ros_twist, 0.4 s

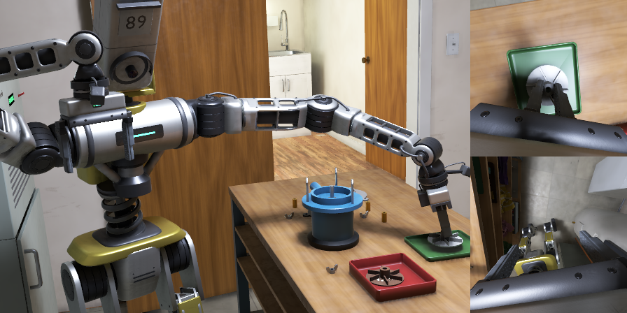R 295 -170 1224, 0 0 -100, 0 -100 0, 110. L 466 639 910, 17 17 -97, 71 -71 0, 20. Base. Camera 1349 -557 1497, -81 53 -25, 56 83 -6

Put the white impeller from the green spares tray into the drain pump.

right_twist: {linear: {x: 0.000, y: 0.000, z: 0.000}, angular: {x: 0.00, y: 0.00, z: 0.00}}
right_gripper: {position: 0.110}
left_twist: {linear: {x: 0.000, y: 0.000, z: 0.052}, angular: {x: 0.00, y: 0.00, z: 0.00}}
left_gripper: {position: 0.000}
cmd_vel: {linear: {x: 0.000, y: 0.000}, angular: {z: 0.000}}
